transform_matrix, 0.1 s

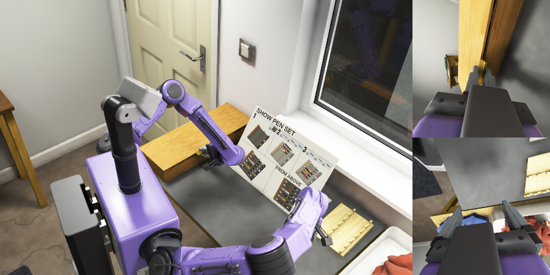R 496 -256 169, 0 -1 -100, 97 23 0, 92. L 456 353 78, -19 83 -53, 12 -51 -85, 16. Base. Camera -117 -810 1309, 34 67 -66, 89 -45 0
right matrix: -0.225 0.974 -0.001 0.496 0.974 0.225 -0.005 -0.256 -0.005 -0.002 -1.000 0.169; gripper: 0.092
left matrix: 0.974 0.117 -0.192 0.456 0.225 -0.512 0.829 0.353 -0.001 -0.851 -0.526 0.078; gripper: 0.016
base: 0.000 0.000 0.000

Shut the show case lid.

right matrix: -0.225 0.974 -0.001 0.496 0.974 0.225 -0.005 -0.256 -0.004 -0.002 -1.000 0.170
left matrix: 0.974 0.111 -0.195 0.457 0.225 -0.486 0.845 0.352 -0.001 -0.867 -0.498 0.067
